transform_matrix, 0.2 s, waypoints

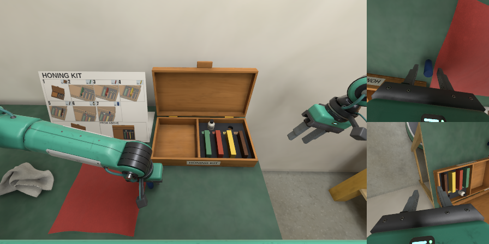R 462 -377 985, 2 31 -95, 1 95 31, 49. L 376 119 843, 13 -1 -99, 2 100 0, 50. Base. Head 0 48. Camera 132 -2 1436, 66 0 -75, 0 -100 0
right matrix: -1.000 0.009 0.021 0.462 0.016 0.951 0.310 -0.377 -0.017 0.310 -0.950 0.985; gripper: 0.049
left matrix: -0.991 0.020 0.131 0.376 0.019 1.000 -0.005 0.119 -0.131 -0.002 -0.991 0.843; gripper: 0.050
base: 0.000 0.000 0.000
head: 0.000 0.846

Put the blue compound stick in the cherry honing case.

right matrix: -1.000 0.015 0.004 0.443 0.016 0.939 0.344 -0.407 0.001 0.344 -0.939 0.992
left matrix: -0.991 0.020 0.130 0.376 0.019 1.000 -0.005 0.119 -0.131 -0.003 -0.991 0.842; gripper: 0.016
